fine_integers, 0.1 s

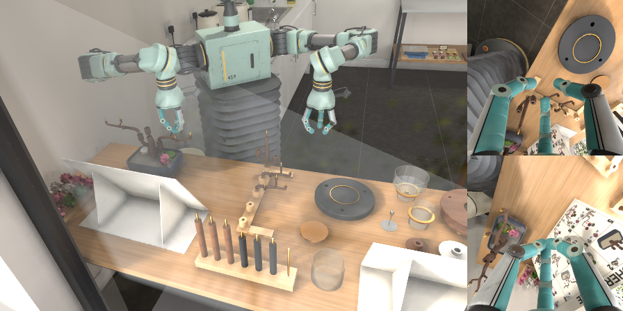R 380 -337 1021, -1 1 -100, 78 -62 -1, 0, tips 0 -5 147, 6 4 146, -5 4 148. L 504 133 960, 0 0 -100, 92 38 0, 33, tips 0 24 146, 21 -12 147, -22 -12 147. Base. Camera 1390 -436 1577, -79 23 -57, 33 94 -8
38032,-33658,102122,-28212,-13664,36,0,0,-481,14687,594,408,14632,-499,427,14761,50418,13338,95985,-17427,-26103,57,3330,0,2436,14635,2145,-1211,14682,-2173,-1229,14669,0,0,0

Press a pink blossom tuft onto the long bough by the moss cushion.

38033,-33684,102121,-28205,-13664,27,1913,0,1399,13548,-1529,-883,12979,1845,-1095,12891,50423,13317,95999,-17423,-26096,42,3350,0,2433,14640,2102,-1275,14664,-2132,-1281,14605,-103,-6,-1072
